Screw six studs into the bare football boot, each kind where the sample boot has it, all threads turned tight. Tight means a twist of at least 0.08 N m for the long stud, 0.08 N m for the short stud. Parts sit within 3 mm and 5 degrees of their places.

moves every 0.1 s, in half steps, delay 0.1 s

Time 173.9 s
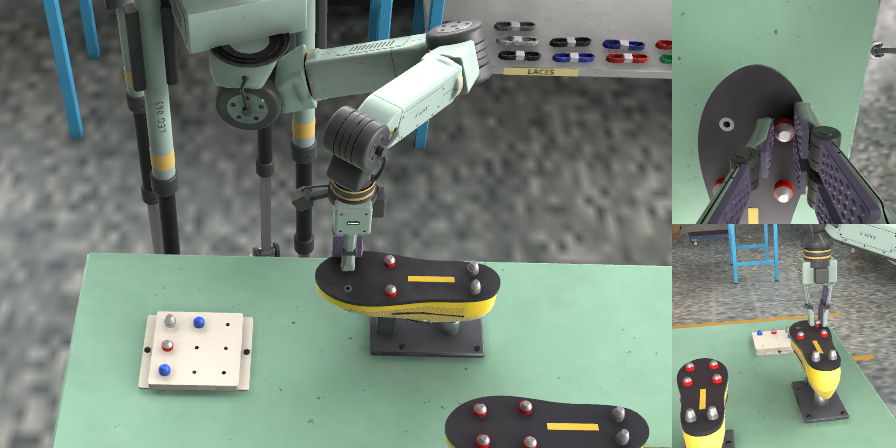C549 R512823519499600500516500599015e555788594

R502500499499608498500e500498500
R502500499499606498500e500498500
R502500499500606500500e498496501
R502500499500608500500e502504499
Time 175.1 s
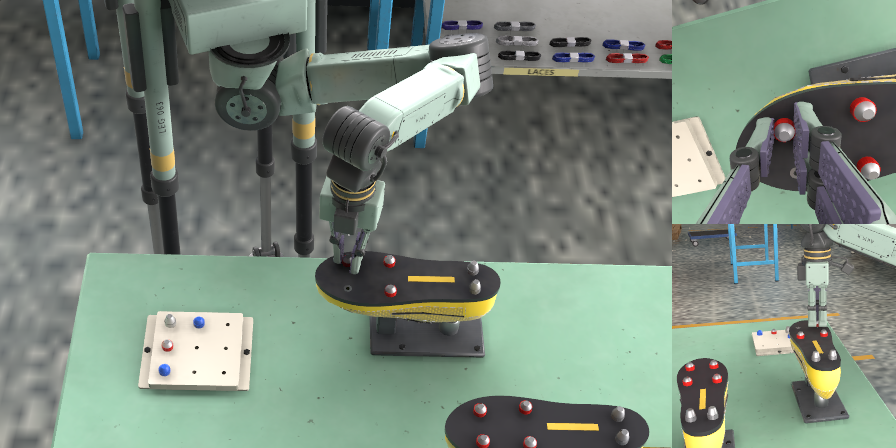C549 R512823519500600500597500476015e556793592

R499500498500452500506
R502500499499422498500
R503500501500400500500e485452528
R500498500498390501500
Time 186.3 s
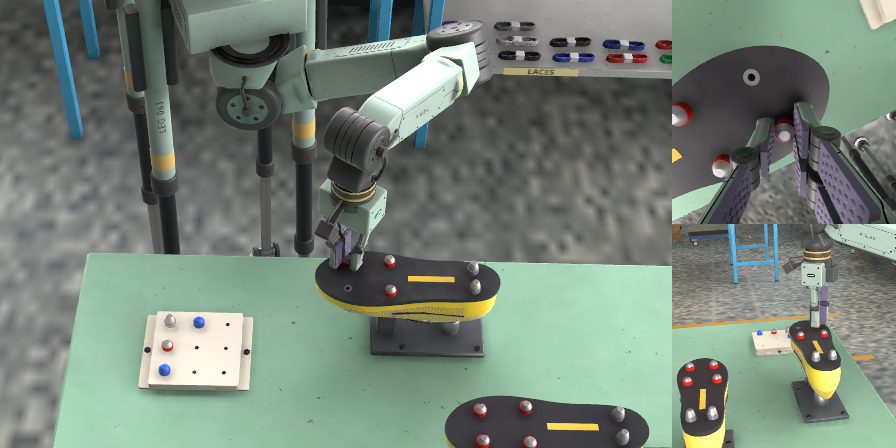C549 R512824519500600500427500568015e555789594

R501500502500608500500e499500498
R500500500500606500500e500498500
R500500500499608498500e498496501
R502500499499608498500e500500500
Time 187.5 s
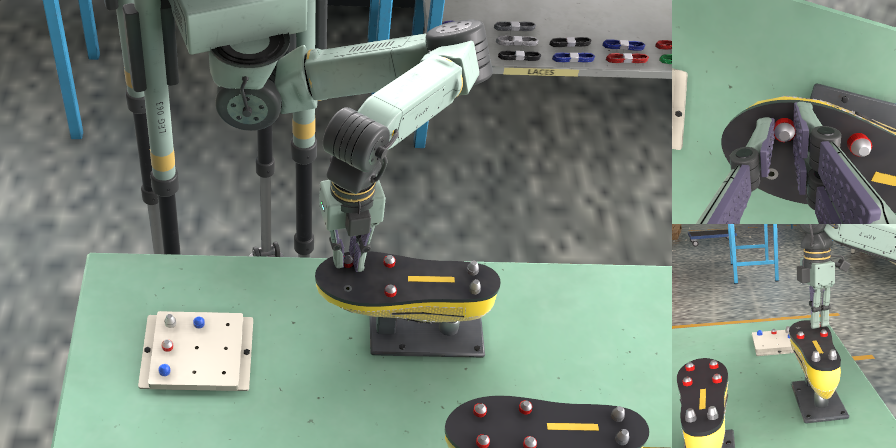C549 R512824519500600501600500504015e555789594

R502498499498564501500
hold
R502498499499504498500
hold
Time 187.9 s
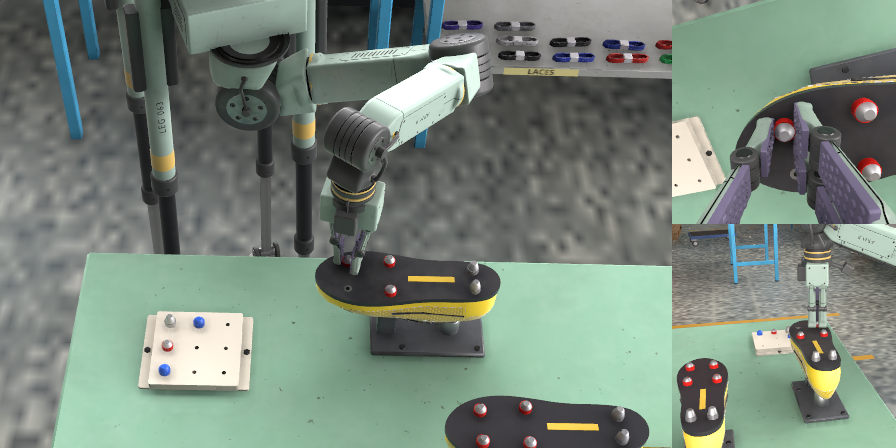C549 R512824519500600500597501476015e556793592

hold
R502498499500476500510
R502498499500452500506
R500500500499422498500
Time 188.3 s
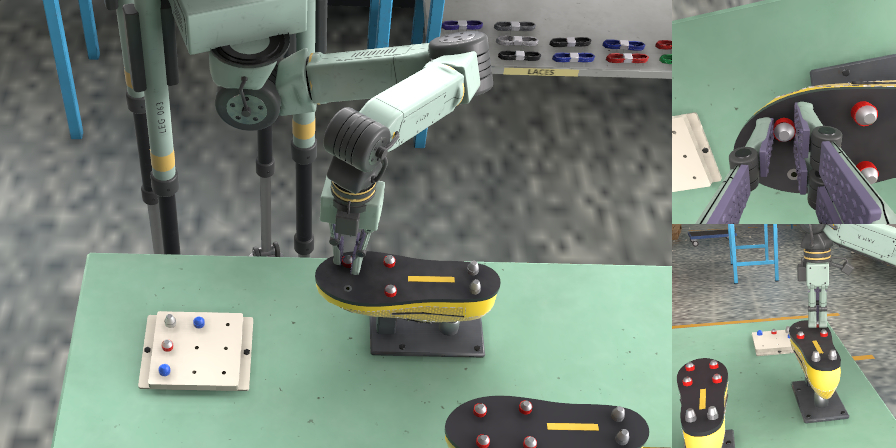C549 R512824519499600500600501491021e556791593

R500500500499404498500e484448526
R499500498500392500500
R500500500500394500500
R500500500498392501500e490478512
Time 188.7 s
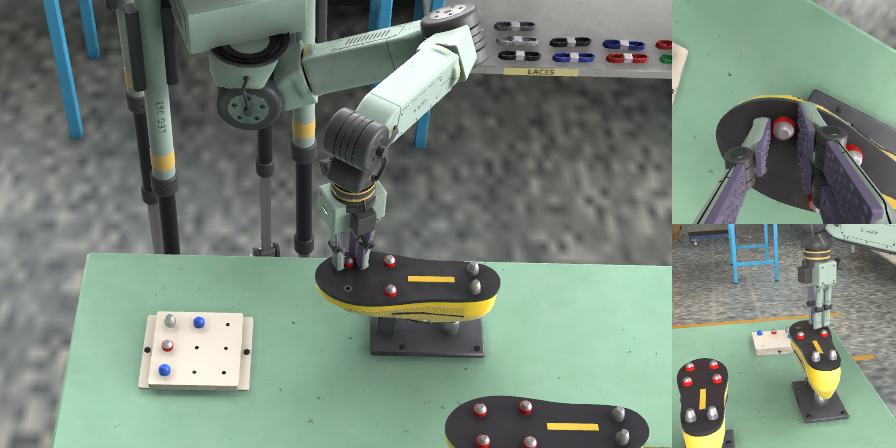C549 R512824519500600501580500560021e552780598

R500500500498392501500e503506501
R500500500500392500500e504506498
R500500500500390500500e499500498
R500500500500390500500e500500500
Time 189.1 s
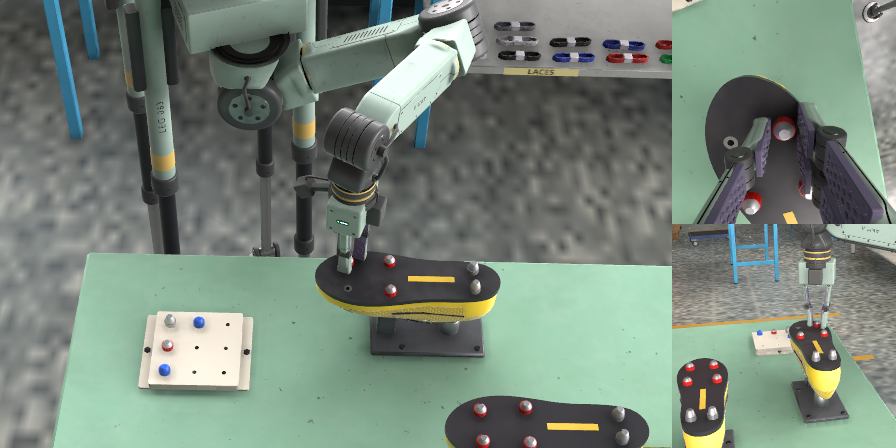C549 R512824519500600500512500599021e552780598

R500500500500394500500e497494504
R502500499500392500500e500498500
R500500500500392500500e504508498
R500500500500392500500e500502500
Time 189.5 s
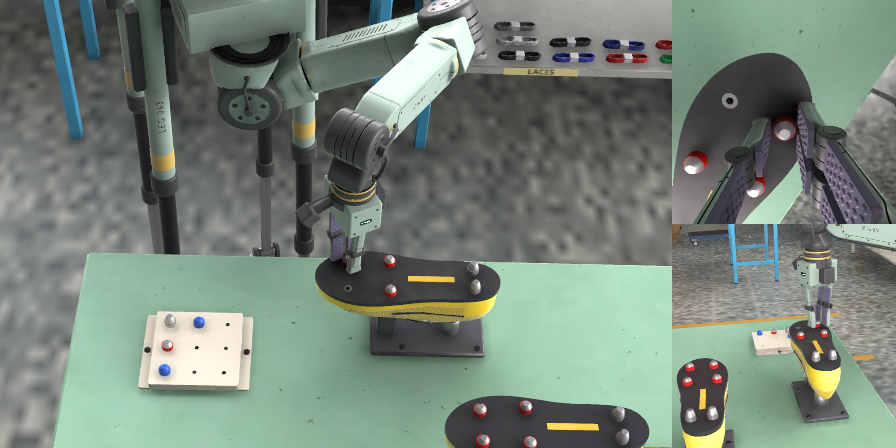C549 R512824519500600500439500579021e552780598

R500500500500392500500e500502500
R500498500500394500500e499496503
R500500500500392500500e500496504
R501500502500392500500e501500502
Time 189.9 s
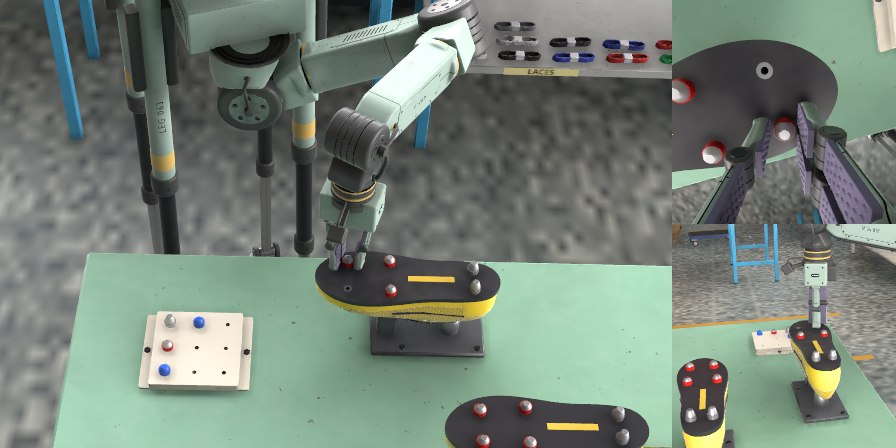C549 R512824519500600500401500513021e552779598

R500500500500390500500e502504499
R500500500500394500500e502504499
R500500500500392500500e502504499
R500500500500392500500e497494504
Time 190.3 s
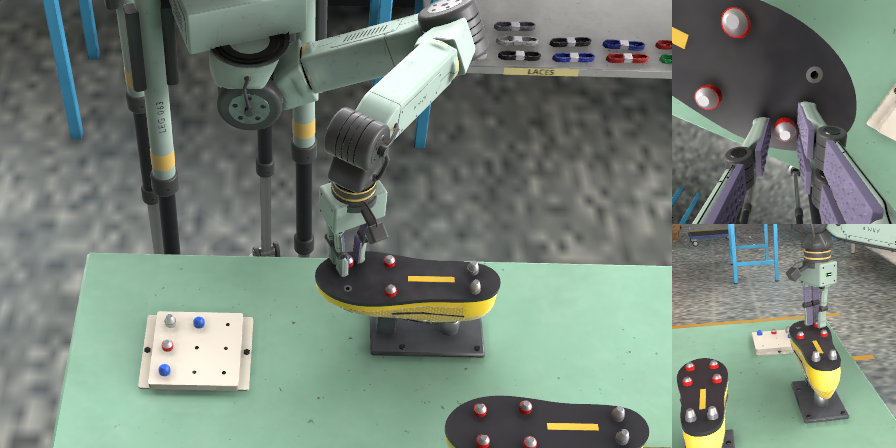C549 R512824519500600500415500447021e552780598

R500500500500392500500e498498501
R500500500500390500500e503506496
R500500500500394500500e502502499
R500500500500414500500e498496501
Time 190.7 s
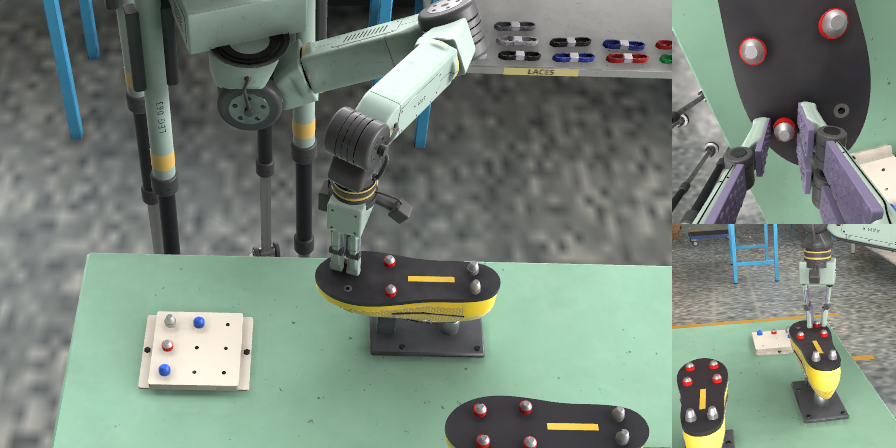C549 R512824519500600500478500402021e552780598

R499500503500440500487e503508496
R498500501500488500500
R500502500500530500500e513530485
R500502500500568500500
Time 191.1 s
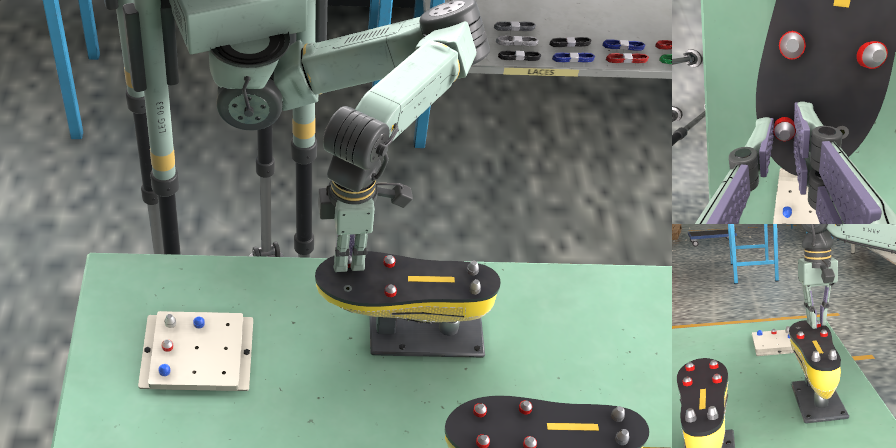C549 R512824519500600500502500400016e554783597

R500502500500590500500
R500500500500600500500e505520488
R500500500500604500500e502508495
R500500500500602500500e499500498
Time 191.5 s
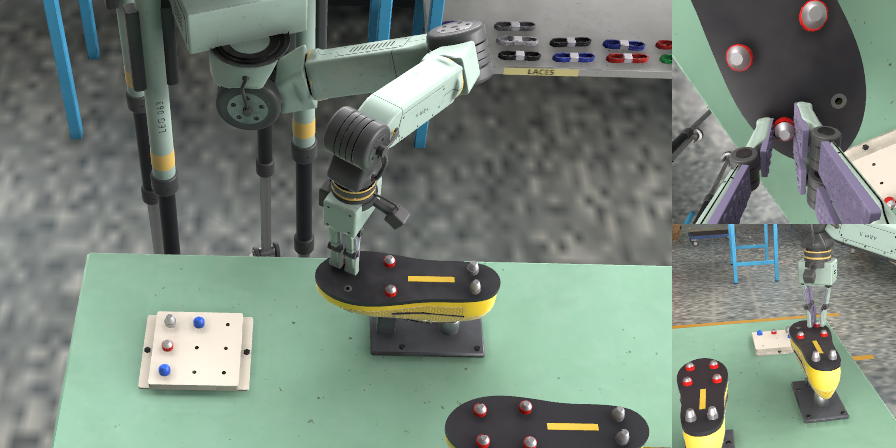C549 R512824519500600500445500416015e555788594

R500502500500604500500e496492502
R500500500500604500500e499500498
R500500500500602500500e501504497
R500500500500600500500e501504497
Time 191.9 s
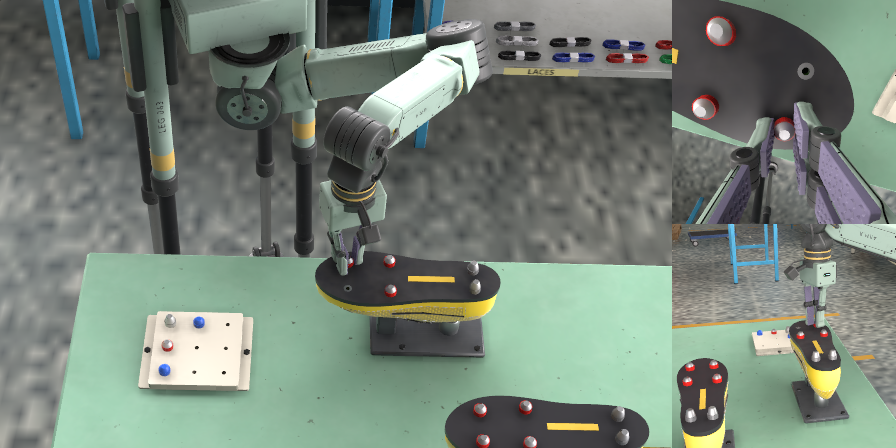C549 R512824519500600500401500485015e555789594

R500502500500602500500e499496503
R500500500500602500500e500498500
R500500500500600500500e498496501
R500500500500604500500e501504497
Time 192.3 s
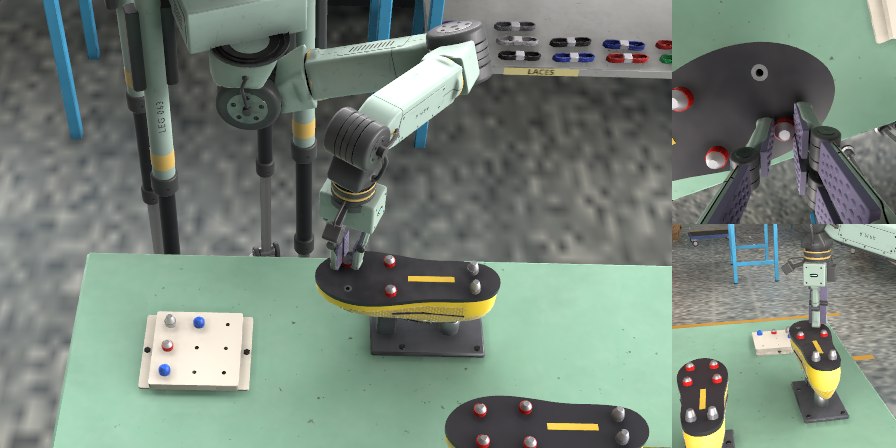C549 R512824519500600500417500555015e555788594

R500500500500604500500e500502500
R500500500500602500500e499496503
R500500500500594500500e501498502
R500502500500562500500
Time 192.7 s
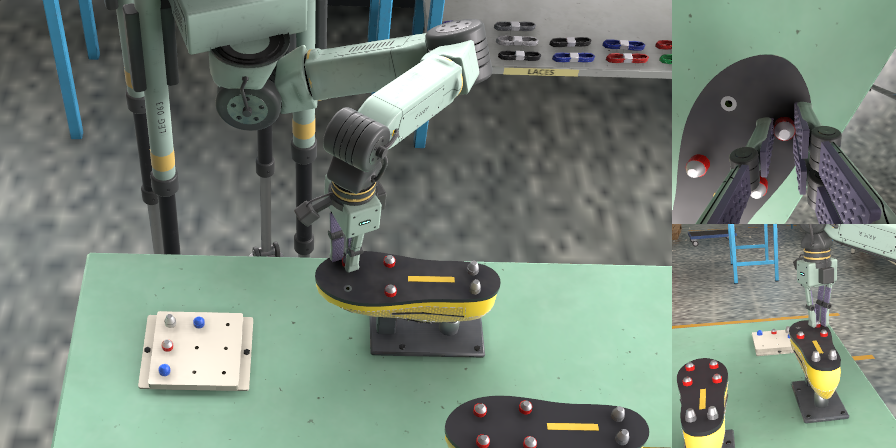C549 R512824519500600500474500597015e555788594

hold
hold
hold
R500500500500502500510
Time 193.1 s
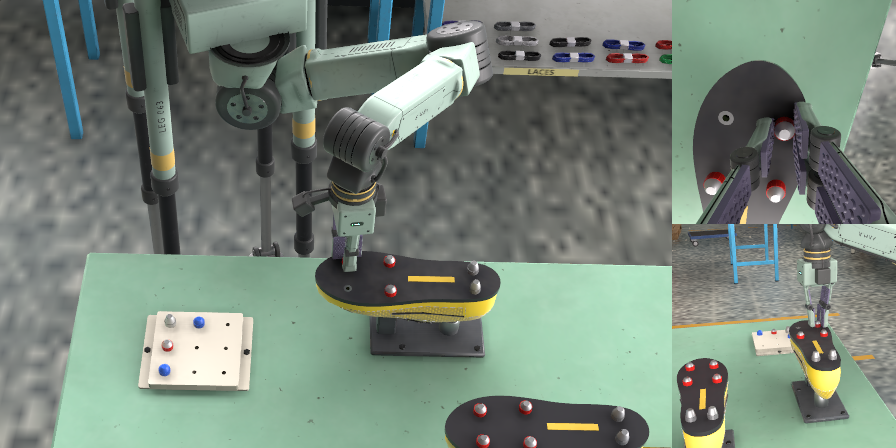C549 R512824519500600500485500599015e555789594

R500500500500502500506
hold
hold
R500500500500488500500
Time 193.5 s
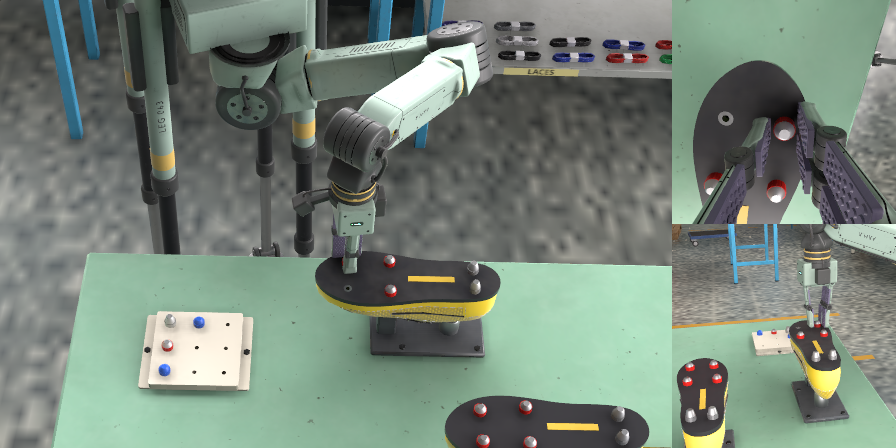C549 R512824519500600500486500599021e555789594

R500500500500466500500
R500500500500440500500
R500500500500414500500
R503500501500398500500
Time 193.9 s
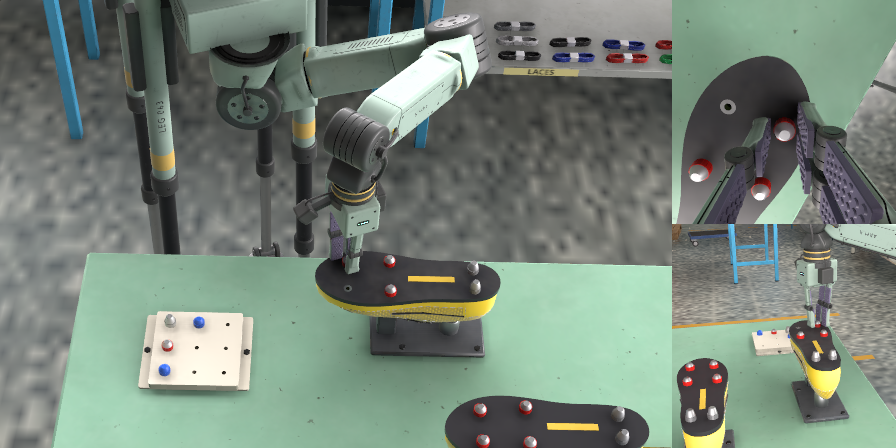C549 R512824519500600500448500585021e554783596

R503500501500394500500e489474514
R502500499500406500500
R500500500500426500500e500502500
R498490501500452500500e504512496
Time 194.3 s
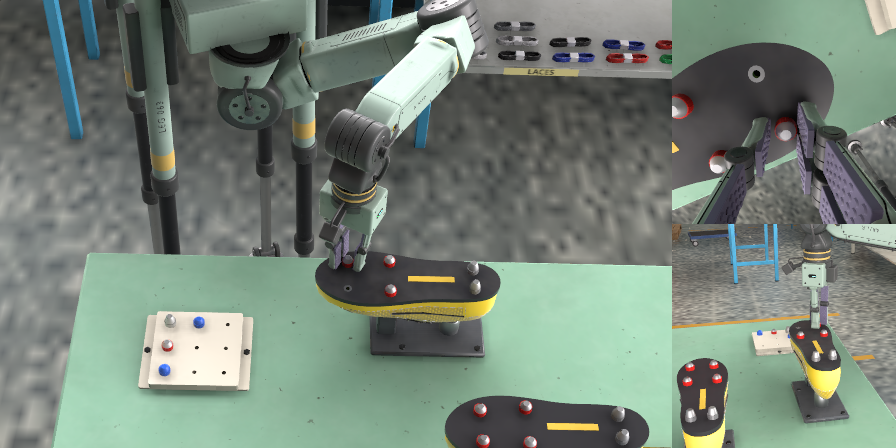C549 R512824519500600500406500534021e552779598

R500476500498480501500e502506495
R487462496500488500504e490482489
R459456489500478500500e486480467
R435468481500468500500e484482450
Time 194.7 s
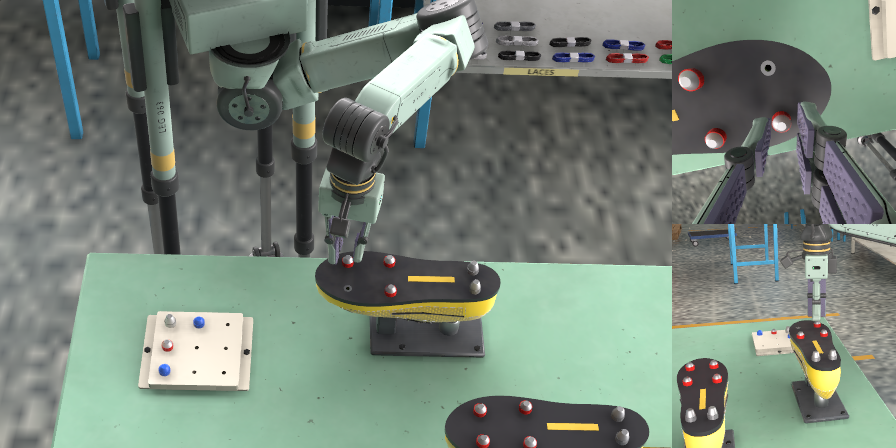C549 R509817518500600500402500519024e551778595

R422488478500466500500e483490439
R417504477500466500500e484500432
R414512476500464500500e484512423
R414518476500464500500e479506426
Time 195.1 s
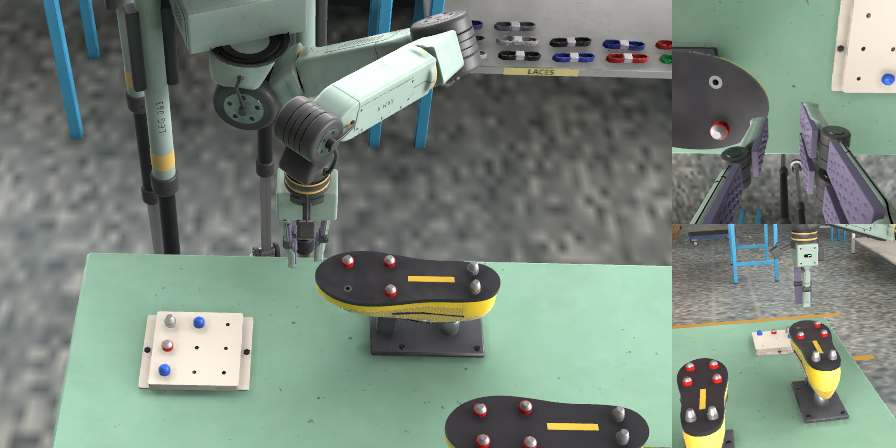C549 R491816513500600500400500493025e547777581

R415522478500464500500e477510427
R418526478500464500500e474508430
R417530477498464501500e471520425
R420532478498464501500e467510434
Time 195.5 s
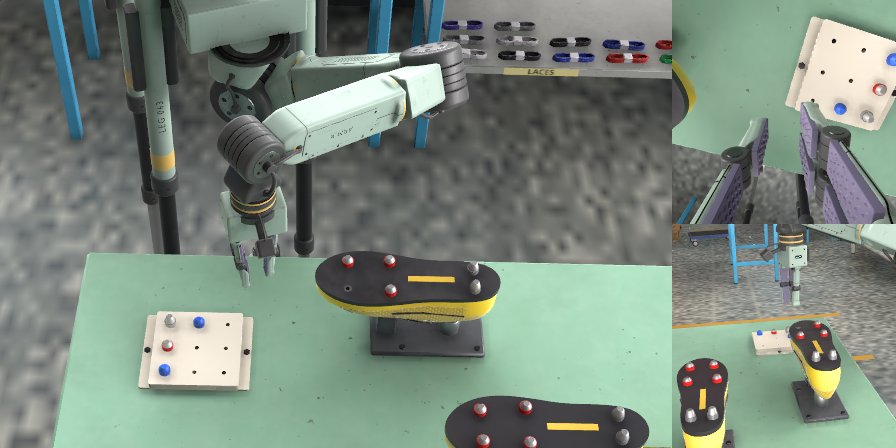C549 R474822508501600500406501467025e541779565

R422536478501464502500e463512436
R424538478500464500500e462518434
R425542479498464501500e461520439
R428550480498464501500e462532438
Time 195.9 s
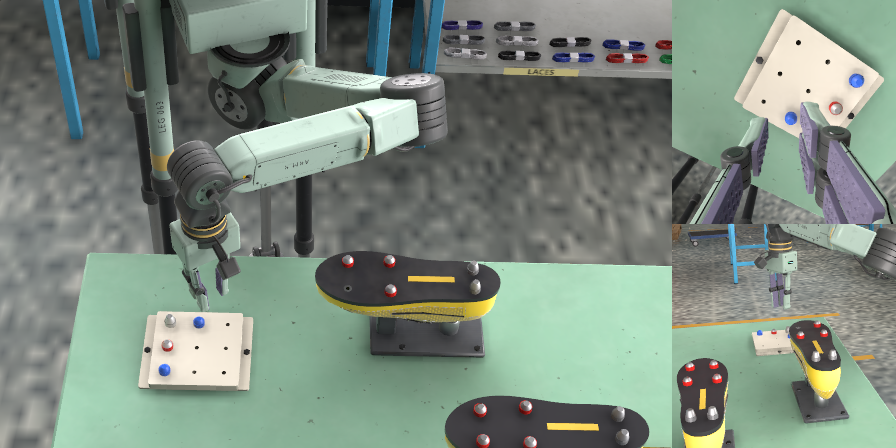C549 R457830504501600500418501443025e532782551

R433556482498464501500e463532445
R445560485499464503500e469520460
R462558490498464501500e479510475
R477548494498468501500
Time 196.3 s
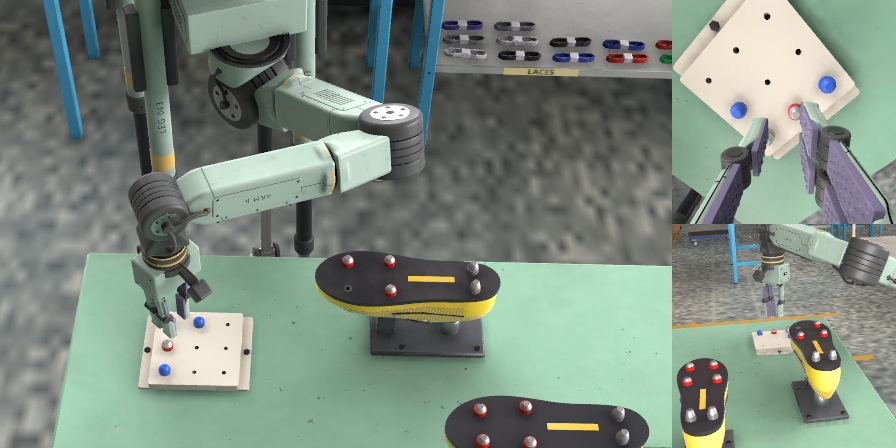C549 R445842501500600500436500423025e525787541

R489536496498476501500
R497522499501486502500
R500510500
R500502500500498500500
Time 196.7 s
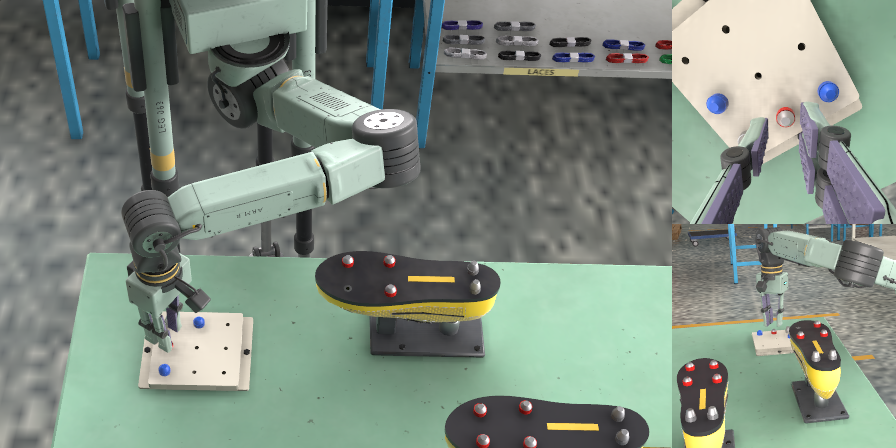C549 R444848500500600501445500416025e525788540

hold
R500498500
R499506498
R499520498
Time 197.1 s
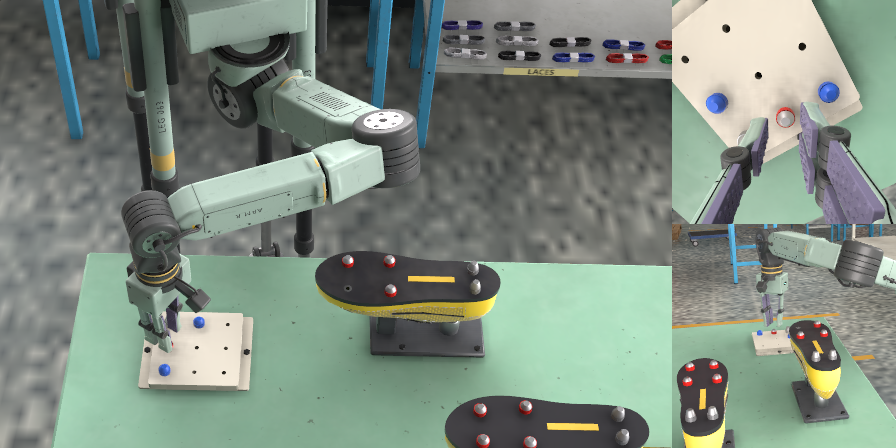C549 R444848500500600500446500416025e524788540

R500528500
R500526500
R500518500
R500512500
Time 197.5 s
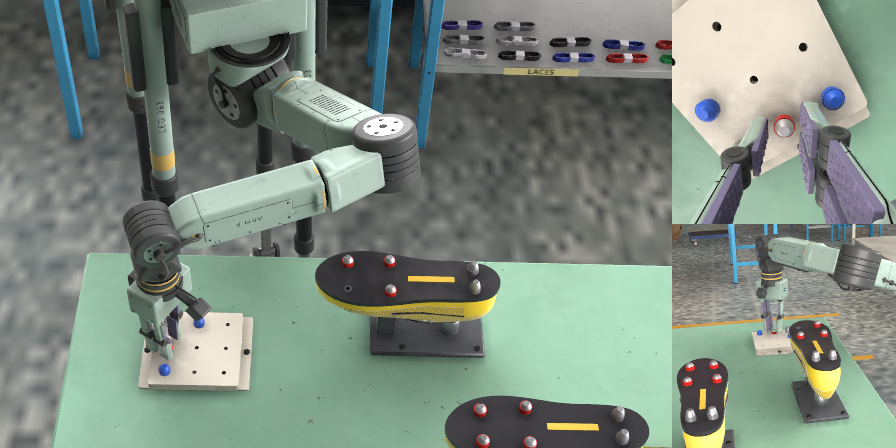C549 R443853500500600500446500416025e525790539

R500506500
hold
hold
R500500500500500500483
hold
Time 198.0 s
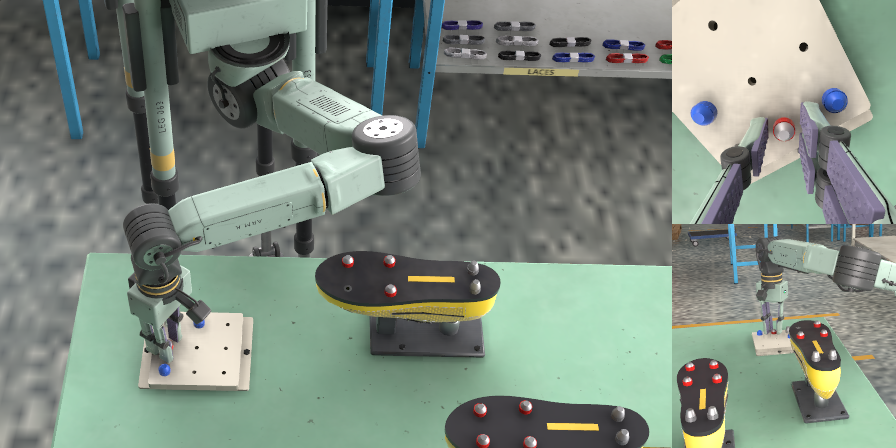C549 R443854500500600500446500416024e525790539

hold
hold
hold
hold
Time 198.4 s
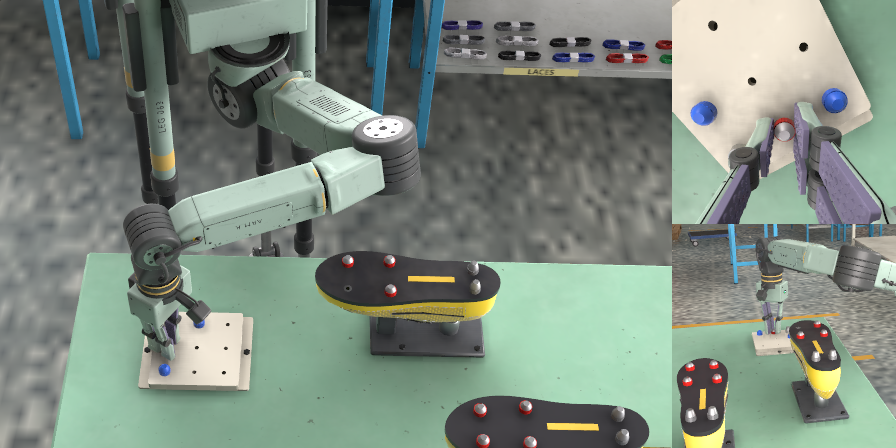C549 R444854500500600500446500416015e525790539

hold
hold
hold
hold
R500482500
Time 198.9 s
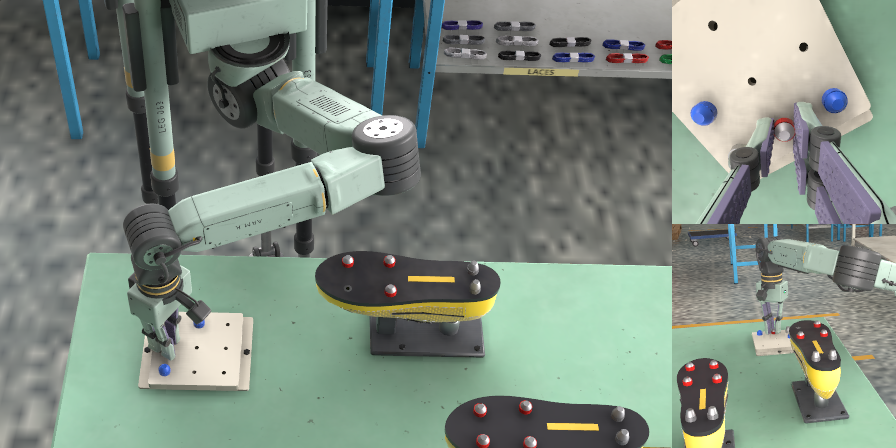C549 R444854500500600500446500416015e525790539

R503460501500498500500
R514436502500484500500e511490513
R531420504500468500500e521496519
R552420505500462500500e529484535
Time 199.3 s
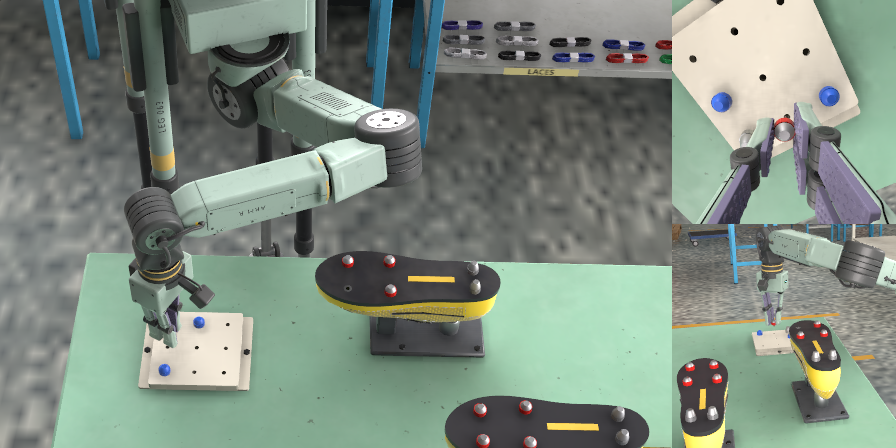C549 R447842501500600500456500410015e527788542

R565426505500460500500
R575434507502460499500
R580442509502460499500
R585448509500460500500
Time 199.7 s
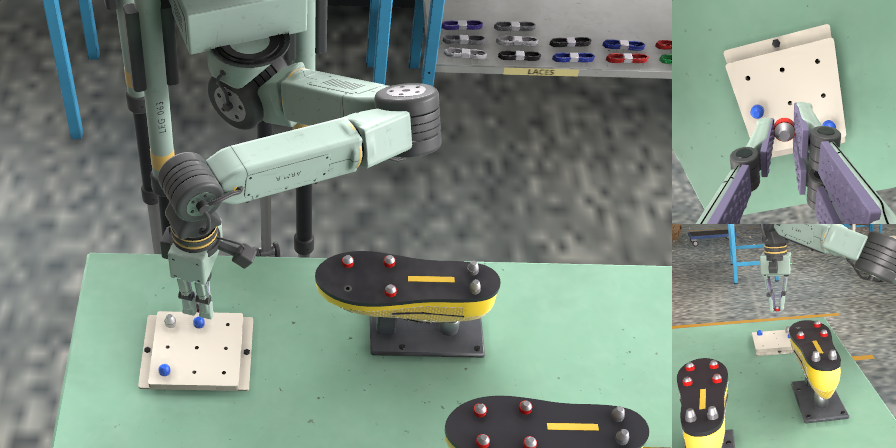C549 R462827502500600500483500401015e535782554

R588452510500460500500
R589456509502460499500e532486560
R592458510502460499500e529490559
R594464509502460499500
